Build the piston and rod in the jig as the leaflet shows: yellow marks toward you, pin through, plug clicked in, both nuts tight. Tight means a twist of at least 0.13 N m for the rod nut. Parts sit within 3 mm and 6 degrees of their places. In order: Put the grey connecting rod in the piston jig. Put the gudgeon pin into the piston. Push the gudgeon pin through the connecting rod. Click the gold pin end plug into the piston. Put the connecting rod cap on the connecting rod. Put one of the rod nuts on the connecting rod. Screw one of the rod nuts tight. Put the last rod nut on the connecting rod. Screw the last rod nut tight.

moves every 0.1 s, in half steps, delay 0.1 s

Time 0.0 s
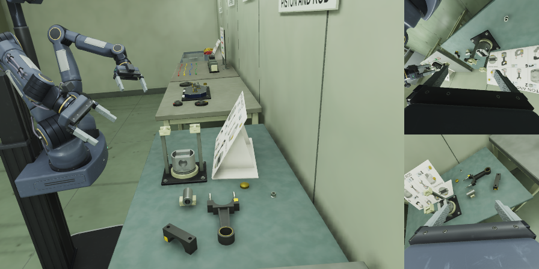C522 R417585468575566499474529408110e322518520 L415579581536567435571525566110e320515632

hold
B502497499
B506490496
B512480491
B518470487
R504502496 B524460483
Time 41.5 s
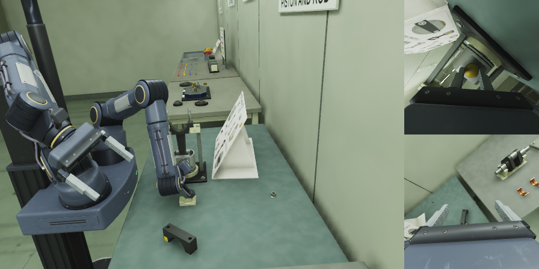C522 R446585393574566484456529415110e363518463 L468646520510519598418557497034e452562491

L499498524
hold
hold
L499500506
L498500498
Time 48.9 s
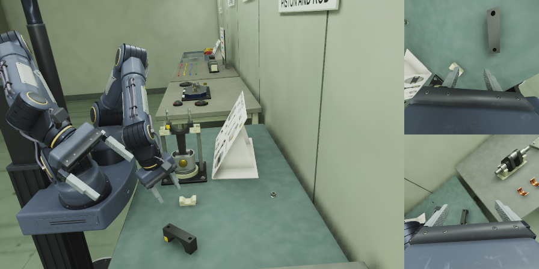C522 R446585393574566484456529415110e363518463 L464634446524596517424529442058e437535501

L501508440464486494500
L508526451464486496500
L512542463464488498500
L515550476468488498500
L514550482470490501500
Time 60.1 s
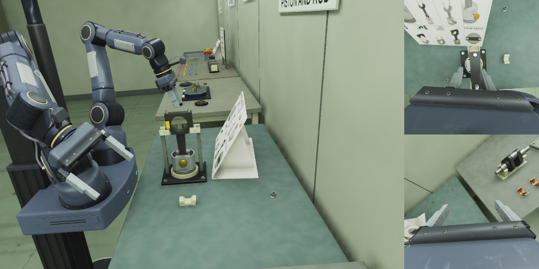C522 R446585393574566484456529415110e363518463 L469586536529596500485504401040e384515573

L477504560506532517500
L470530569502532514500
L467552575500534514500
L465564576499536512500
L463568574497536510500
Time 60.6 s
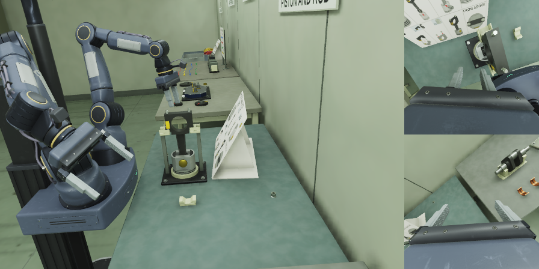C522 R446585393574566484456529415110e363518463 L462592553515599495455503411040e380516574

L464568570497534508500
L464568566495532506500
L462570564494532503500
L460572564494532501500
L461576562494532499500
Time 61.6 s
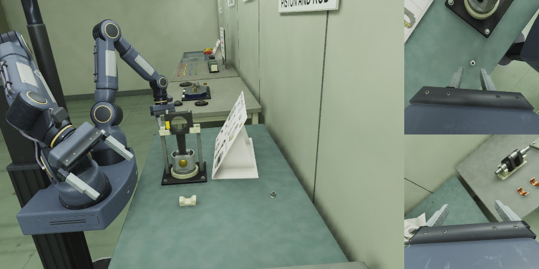C522 R446585393574566484456529415110e363518463 L443635584506597477413493451040e398514571

L481584504495526487500
L484572498497522490500
L491540495
L496512498
hold
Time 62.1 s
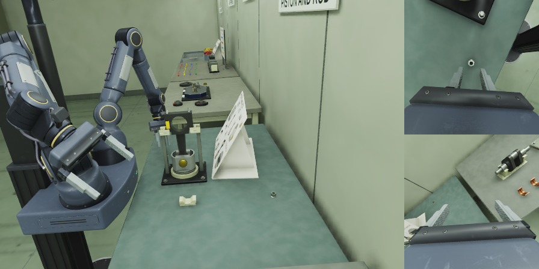C522 R446585394574566484456529415110e363518463 L439652585509596472405499468040e417522581

hold
hold
hold
L505514493500502498500
L508532487
L506540485500500498500
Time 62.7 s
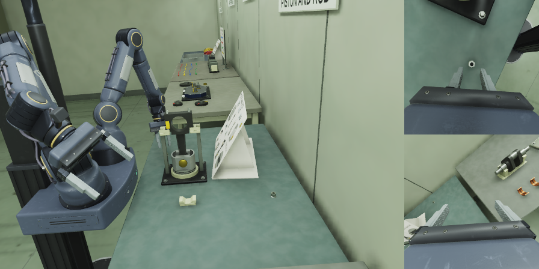C522 R446585393574566484456529415110e363518463 L440654584509596472405500468040e418523581

L504536486
L501528490
L501520492
L500510496
hold
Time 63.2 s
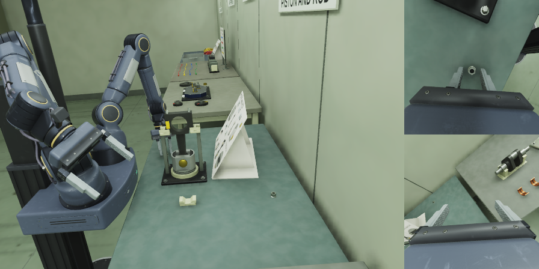C522 R446585393574566484456529415110e363518463 L441663581510596472405501468040e424529587

hold
L498498500500500500460
hold
hold
L500500498
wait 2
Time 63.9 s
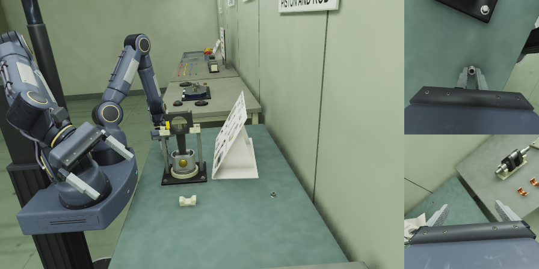C522 R446585393574566484456529415110e363518463 L441663581510596472405501468016e424530588

hold
hold
L500472500
L500440500500498500500
L500414498502488500500
L500404496502478502500
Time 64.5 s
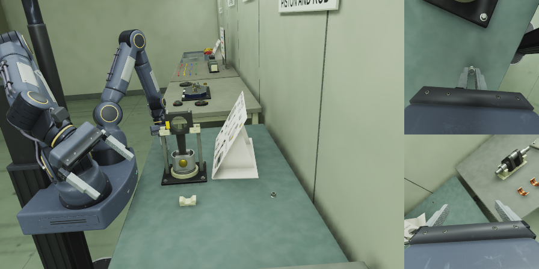C522 R446585393574566484456529415110e363518464 L441654581511596473406501467015e420525583

L503394488502470504500
L507394477502466504500
L510400465502466504500
L513402457502464504500
L514402449504464502500
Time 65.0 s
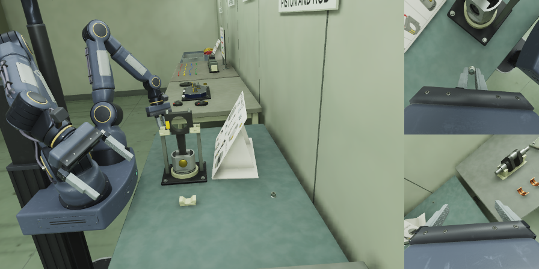C522 R446585393574566484456529415110e363518463 L443627576515596478419499441015e387514571

L514406445504464502500
L517410442502464502500
L519410440500464500500
L519408438498466500500
L517412438498466500500e483504492
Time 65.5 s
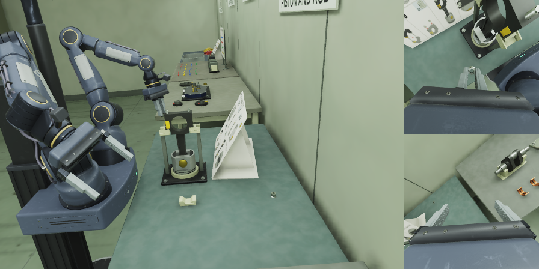C522 R446585393574566484456529415110e363518464 L447603561520597487443501418015e363519570

L519414436498466500500
L520414434500466498500
L520414432498464498500
L520420432498464498500
L523438426498466498500
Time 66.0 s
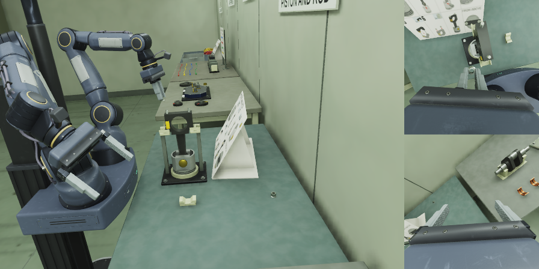C522 R446585393574566484456529415110e363518464 L452580544525597494473501404015e361519569

L522466428498466496500
L515516453496468496500
L506558483496474496500
L500566496496482498500
L500552500498490498500
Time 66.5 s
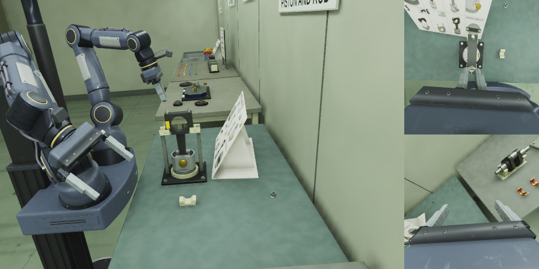C522 R446585393574566484456529415110e363518463 L455581532528596500500500400015e371516569

L500528500
hold
hold
hold
L500504500
L502508500
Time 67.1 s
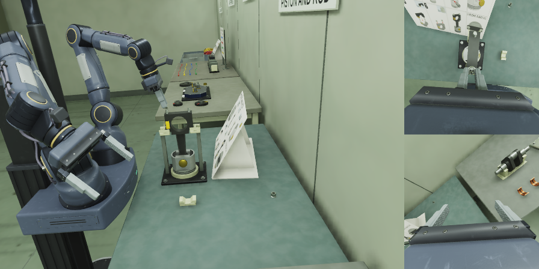C522 R446585393574566484456529415110e363518463 L455586532529596501503500400015e371516569

L502510500
L500512500
L500514500
L500516500
L500510500
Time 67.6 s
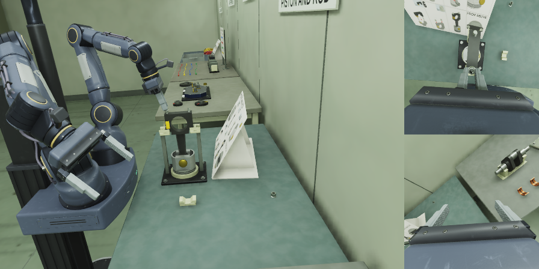C522 R446585393574566484456529415110e363518463 L456589532529596501503500400015e372516569

hold
hold
L500500500500500500511
hold
hold
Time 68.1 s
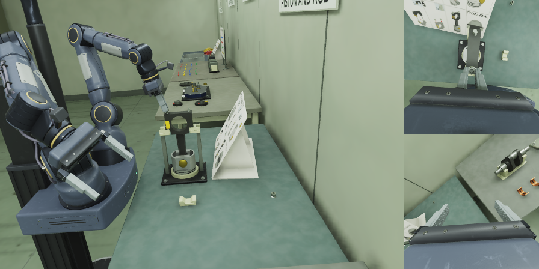C522 R446585393574566484456529415110e363518463 L456591532529596501503500400016e373515569

hold
L500500500500500502500
L500500500499500510500
L500500500500500520500
L502502500501500526500
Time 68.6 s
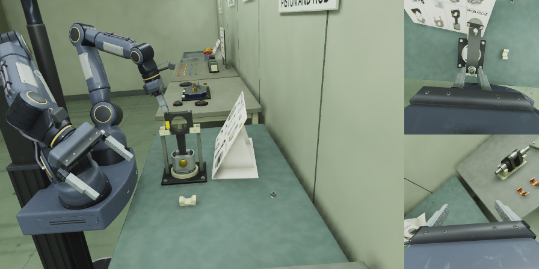C522 R446585393574566484456529415110e363518463 L456591532524597500503500400026e375515569

L502502500501500528500
L502502500499502526500
L500502500499496524500
L500500500498462516500
L500500500499426506500
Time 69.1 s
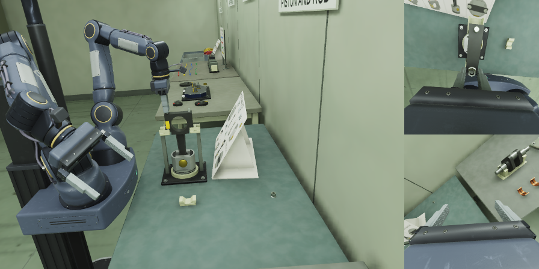C522 R446585393574566484456529415110e363518463 L456591532501600500507500400026e390514571

L498500500500408500500
L498498500500404498500
L500498500500406500500
L500500500500406500500
L500500500500406500500
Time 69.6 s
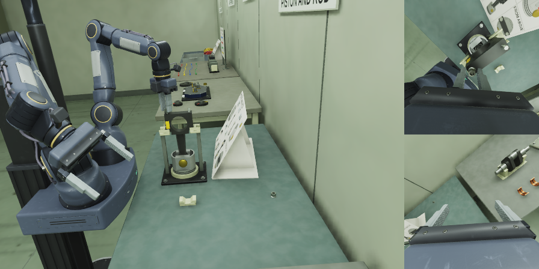C522 R446585393574566484456529415110e363518463 L456591532500600500579500439026e391514571

L498500500500408498500
L498498500500406500500
L500498500500406500500
L500500498500408500500
L500500498500414500500
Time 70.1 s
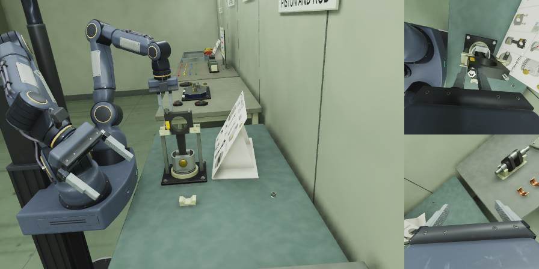C522 R446585393574566484456529415110e363518463 L456591532500600500598500521026e391514571

L498500500500444500500
hold
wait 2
L500498500500500500474
hold
hold
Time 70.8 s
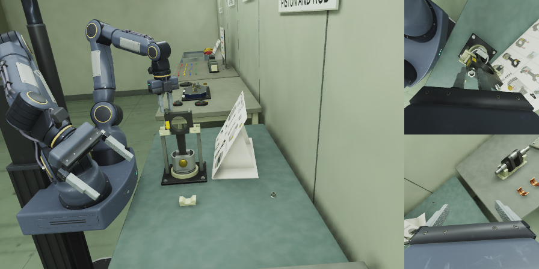C522 R446585393574566484456529415110e363518463 L456591532500600500585500552026e391514571

hold
L500500500
hold
L500500500500524500500
L500500500500568500500
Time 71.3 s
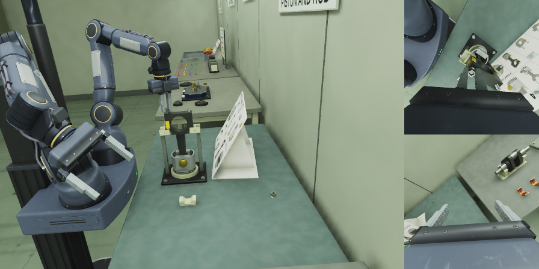C522 R446585393574566484456529415110e363518463 L456591532500600500585500552015e391514571

L500500500500598500500
L500500500500608500500
L500500500500608500500
L498500500500608500500
L498500500500610500500
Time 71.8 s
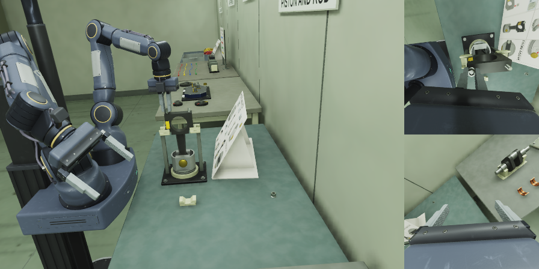C522 R446585393574566484456529415110e363518463 L456591532500600500596500473015e391514571

L498500500500608500500
L498500500500610500500
L498500500500608500500
L498500500500608500500
L498500500500610502500
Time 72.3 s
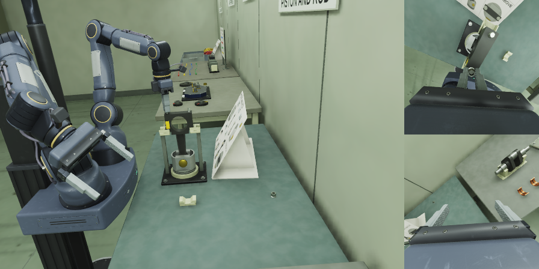C522 R446585393574566484456529415110e363518463 L456591532500600500529500404015e391514571

L498500500500608502500
L498500502500610500500
L498500502500608500500
L498500502500608500500
L498500502500608500500
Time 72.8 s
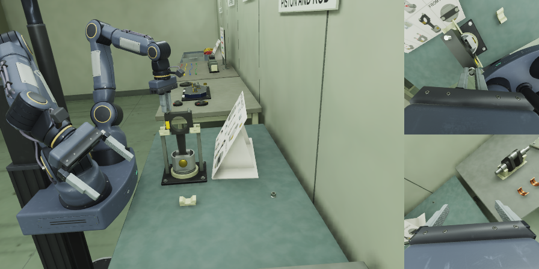C522 R446585393574566484456529415110e363518463 L456591532500600500434500425015e391514571

L498500502500608500500
L498500502500610500500
L498500502500608500500
L500500502502608500500
L500500502502608500500
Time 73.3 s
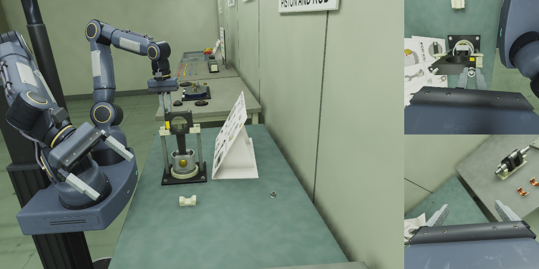C522 R446585393574566484456529415110e363518463 L456591532500600500401500516015e391514571

L500500502500610500500
L500500502500608500500
L500500502500608500500
L500500502500610500500
L500500502500582500500
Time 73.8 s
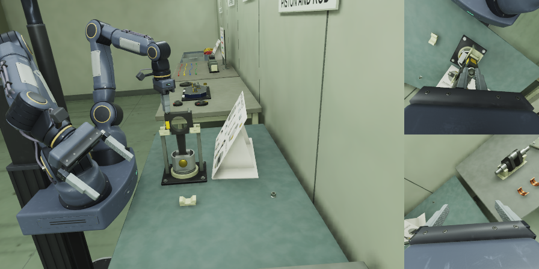C522 R446585393574566484456529415110e363518463 L456591532500600500461500592015e391514571

L500500500500542500500
hold
L500500500500502500500
hold
hold
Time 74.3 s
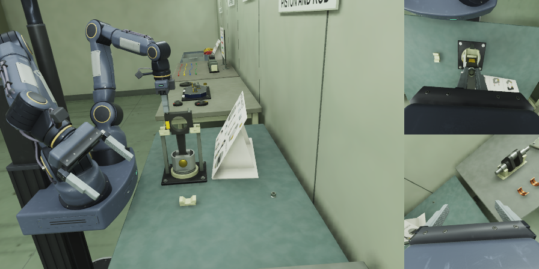C522 R446585393574566484456529415110e363518463 L456591532500600500498500600015e391514571

L500500500500500500511
hold
hold
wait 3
L500500500500476500500
L500500500500432500500
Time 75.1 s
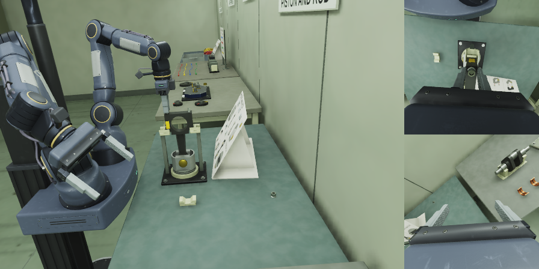C522 R446585393574566484456529415110e363518463 L456592532500600500498500600026e391514571

L498498500500402500500
L498498500500394500500
L498500500500392500500
L500500500500392500500
L500500500500392500500
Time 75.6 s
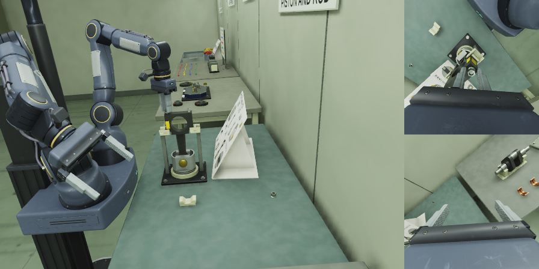C522 R446585393574566484456529415110e363518463 L456592532500600500425500567026e391514571

L500498500500392500500
L498500500500390500500
L498500500500392500500
L500500500500392500500
L500498500500390500500
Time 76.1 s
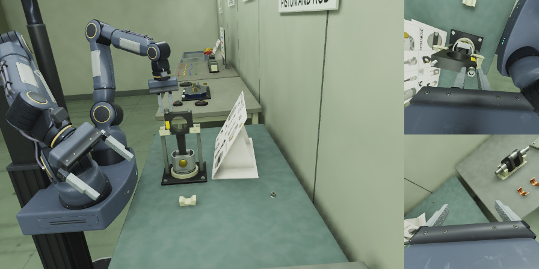C522 R446585393574566484456529415110e363518463 L456592532500600500404500473026e391514571

L500498500500394502500
L498500500500394502500
L498500500500392500500
L500500500500390500500
L500498500500390500500
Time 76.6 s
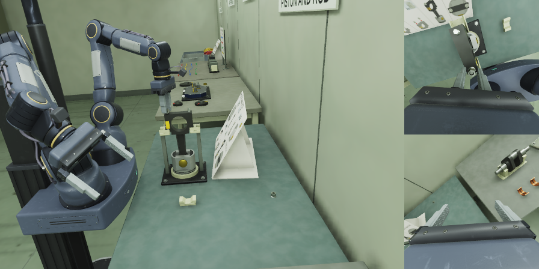C522 R446585393574566484456529415110e363518463 L456592532500600500472500404026e391514571

L500500500500392500500
L498500500500390500500
L498500500500392500500
L500498500500392500500
L500498500500390500500
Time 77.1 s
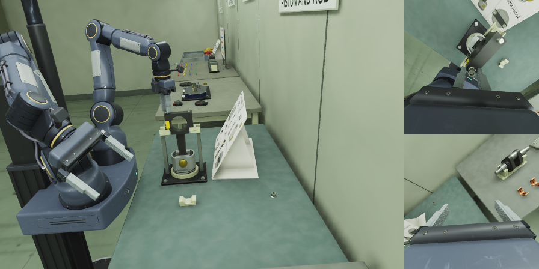C522 R446585393574566484456529415110e363518463 L456592532500600500566500425026e391514571

L500500500500390500500
L498500500500394500500
L498500500500392500500
L500498500500390500500
L500498498500416500500
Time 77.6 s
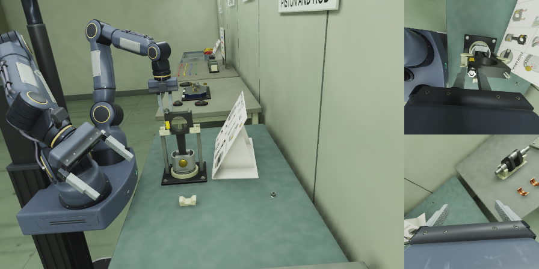C522 R446585393574566484456529415110e363518463 L456592532500600500599500516026e391514571

L500500498500460500500
L498500500
hold
hold
L500500500500500500474
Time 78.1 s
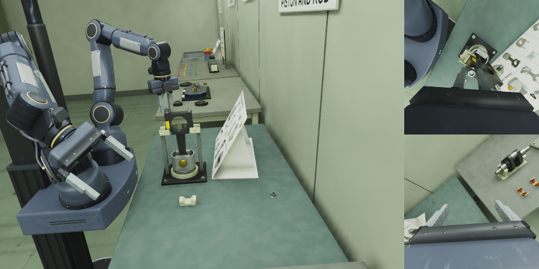C522 R446585393574566484456529415110e363518463 L456592532500600500586500552026e391514571

hold
hold
hold
hold
hold
L500498500500524500500
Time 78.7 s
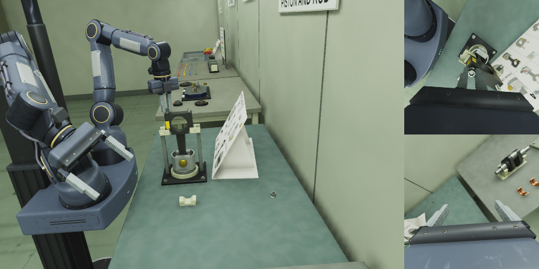C522 R446585393574566484456529415110e363518463 L456592532500600500585500552015e391514571

L500500500500568500500
L500500500500596500500
L500500500500606500500
L498500500500610500500
L498500500500608500500
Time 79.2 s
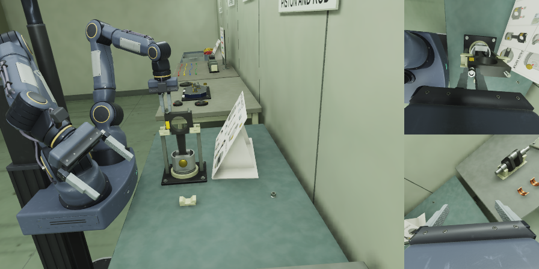C522 R446585393574566484456529415110e363518463 L456592532500600500600500492015e391514571

L498500500500606500500
L498500500500610500500
L498500500500608500500
L498500500500608500500
L498500500500608500500
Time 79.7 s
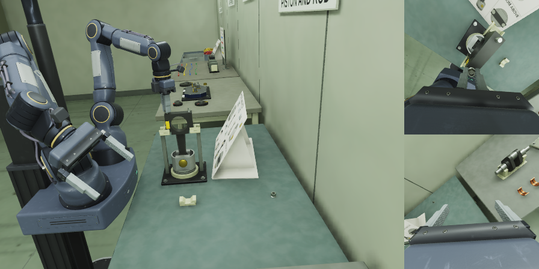C522 R446585393574566484456529415110e363518463 L456592532500600500547500412015e391514571

L498500500500610500500
L498500500500610500500
L498500502500610500500
L498500502500608500500
L498500502500610500500
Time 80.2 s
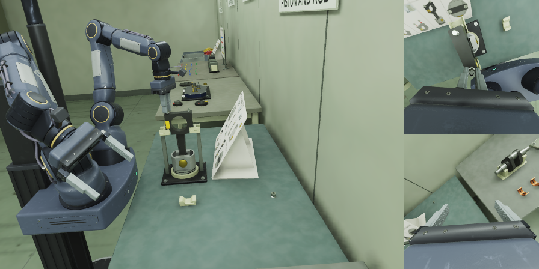C522 R446585393574566484456529415110e363518463 L456592532500600500451500413015e391514571

L498500502500608500500
L498500502500608500500
L498500502500608500500
L498500502500610500500
L498500502500608500500
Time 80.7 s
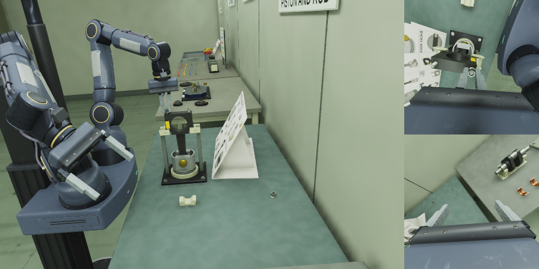C522 R446585393574566484456529415110e363518463 L456592532500600500400500496015e391514571

L500500502500608500500
L500500502500606500500
L500500502500610500500
L500500502500610500500
L500500502500610500500
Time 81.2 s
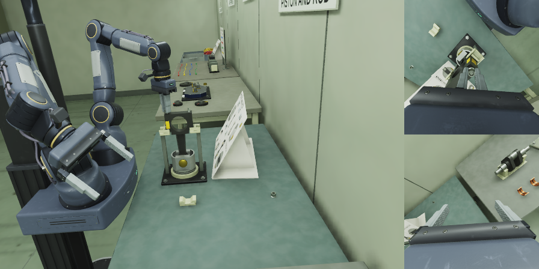C522 R446585393574566484456529415110e363518463 L456592532500600500443500582015e391514571

L500500502500584500500
L500498500500542500500
hold
hold
L500498500500500500511
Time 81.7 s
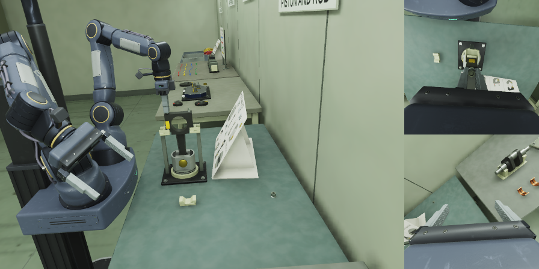C522 R446585393574566484456529415110e363518463 L456592532500600500498500600015e391514571

hold
hold
hold
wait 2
L498500500500492500500
L498500500500454500500
